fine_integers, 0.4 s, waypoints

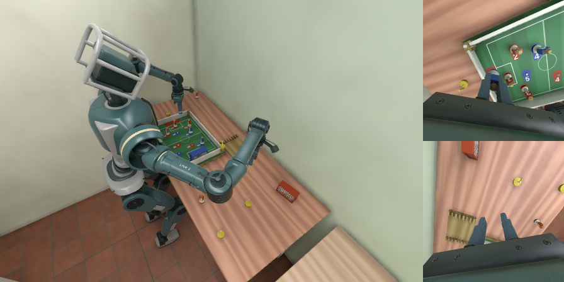R 461 -388 209, 1 0 -100, -84 -54 -1, 32. L 393 240 134, -1 1 -100, -58 -82 0, 14. Base. Camera -17 -766 925, 39 58 -72, 84 -54 1
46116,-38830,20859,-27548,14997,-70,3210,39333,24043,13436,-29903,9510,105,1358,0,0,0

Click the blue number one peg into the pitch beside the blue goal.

46120,-38817,20843,-27542,14995,-68,3209,36396,9820,13386,-27042,15919,40,6,2,9,2
